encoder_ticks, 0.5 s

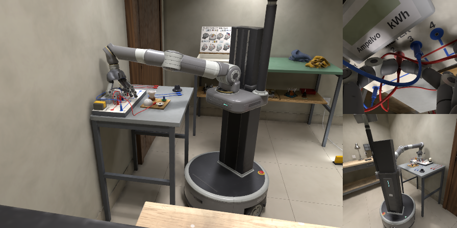R joints 6 72 -82 63 29 128 65, 608 -366 858, 0 21 -98, -100 -4 -1, 3, tips 0 -15 159, 30 97 176, 0 12 161, -30 95 176. Torso joints 608. Base. Camera 1254 1045 1396, -54 -74 -39, -80 59 -1
2111,2870,1114,2766,2382,3506,2786,3,0,-15,159,30,97,176,0,12,161,-30,95,176,608,0,0,2048

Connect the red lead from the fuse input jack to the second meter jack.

2108,2889,1102,2769,2397,3510,2783,0,0,6,145,30,97,176,0,-20,138,-30,95,176,607,0,0,2048
